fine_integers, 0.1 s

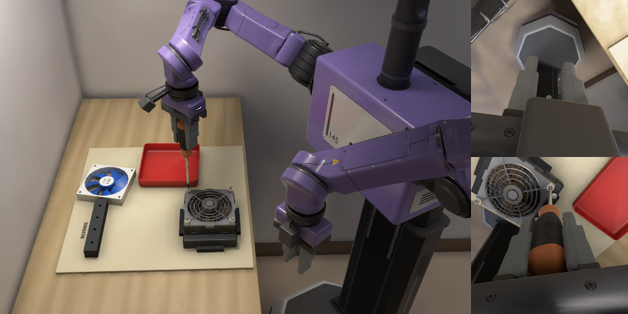R 430 -219 233, -1 1 -100, 33 -94 -1, 30. L 370 157 183, 0 0 -100, 24 -97 0, 27. Camera 783 638 948, -38 -67 -64, -88 48 2
43034,-21919,23348,-30878,-5253,83,2983,37038,15725,18285,-31171,-3841,8,2652

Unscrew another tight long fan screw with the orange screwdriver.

43037,-21927,23336,-30775,5757,29,2023,37026,15750,18282,-31175,-3869,3,2652
